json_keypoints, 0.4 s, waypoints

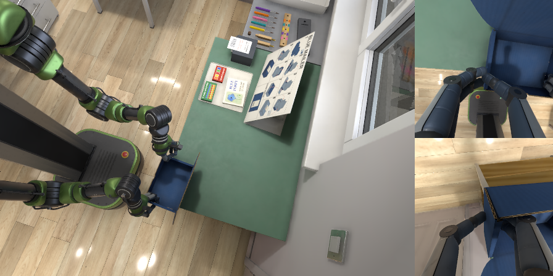R 537 -115 788, 33 14 -93, -3 99 14, 3, tips 0 -3 142, 12 18 147, -12 17 146. L 552 116 876, 26 -1 -96, -1 -100 1, 0, tips 0 5 145, 12 -3 147, -12 -6 146. Base. Camera 738 -102 1995, -5 28 -96, 95 29 3
{"right": {"points": [497.3, -131.0, 899.9, 537.3, -126.2, 786.3, 536.6, -102.9, 789.5], "thumb": [0.0, -2.7, 141.6], "index": [11.5, 18.3, 146.6], "middle": [-11.5, 17.4, 145.9]}, "left": {"points": [520.8, 117.3, 992.2, 552.2, 106.3, 876.5, 552.4, 126.3, 876.4], "thumb": [0.0, 4.9, 144.9], "index": [11.5, -3.5, 146.5], "middle": [-11.5, -6.3, 145.7]}, "base": [0.0, 0.0, 0.000]}

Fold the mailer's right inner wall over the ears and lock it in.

{"right": {"points": [495.6, -131.6, 902.0, 535.3, -125.3, 788.5, 534.9, -104.9, 791.3], "thumb": [0.0, 10.6, 134.4], "index": [11.5, 7.7, 143.2], "middle": [-11.5, 1.6, 139.8]}, "left": {"points": [520.4, 117.0, 992.2, 551.9, 106.0, 876.5, 552.1, 126.0, 876.4], "thumb": [0.0, 2.7, 144.4], "index": [11.5, -1.5, 145.3], "middle": [-11.5, -6.8, 145.8]}, "base": [1.1, 2.6, 0.000]}
